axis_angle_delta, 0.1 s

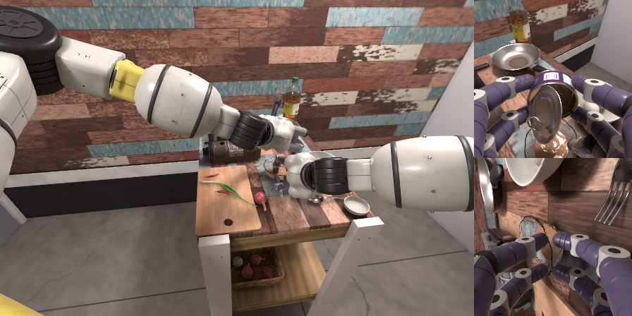R 846 53 900, 68 37 -63, -55 -31 -77, 6, tips 29 -20 234, 29 12 234, -29 12 234, -29 -21 234. L 923 74 1042, 86 -25 -45, -28 -96 0, 59, tips 30 42 235, 29 -43 234, -29 -43 235, -29 42 234. Camera 154 27 1456, 78 25 -58, 31 -95 0

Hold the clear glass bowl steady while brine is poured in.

right position: 0.0 0.0 0.0; rotation: 0.72 -0.68 0.16 0.1; gripper: 0.0; thumb: 0.0 0.2 0.0; index: 0.0 -0.3 -0.1; middle: 0.0 -0.3 -0.1; ring: 0.0 0.3 -0.1
left position: 0.2 -0.1 -0.1; rotation: 0.31 0.95 0.00 2.6; gripper: 4.4; thumb: 0.0 -0.6 -0.2; index: 0.1 1.0 -0.2; middle: 0.1 0.9 -0.1; ring: 0.1 -0.9 -0.2
